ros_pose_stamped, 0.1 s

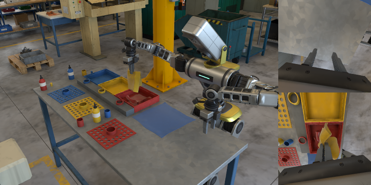R 257 -488 213, 0 0 -100, -98 -20 0, 4. L 313 199 133, 0 0 -100, -100 1 0, 50. Base. Camera 1218 782 904, -55 -69 -47, -77 64 -4
right_pose: {position: {x: 0.2567, y: -0.4877, z: 0.2127}, orientation: {x: -0.775, y: 0.632, z: 0.001, w: 0.002}}
right_gripper: {position: 0.0036}
left_pose: {position: {x: 0.3132, y: 0.1986, z: 0.1333}, orientation: {x: 0.705, y: -0.710, z: 0.001, w: 0.002}}
left_gripper: {position: 0.0496}
base: {forward: 0.0000, left: 0.0000, turn_left: 0.000}

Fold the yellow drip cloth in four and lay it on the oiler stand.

right_pose: {position: {x: 0.2373, y: -0.5265, z: 0.2117}, orientation: {x: -0.738, y: 0.675, z: 0.002, w: -0.002}}
right_gripper: {position: 0.0057}
left_pose: {position: {x: 0.3134, y: 0.1988, z: 0.1329}, orientation: {x: 0.705, y: -0.710, z: 0.000, w: 0.002}}
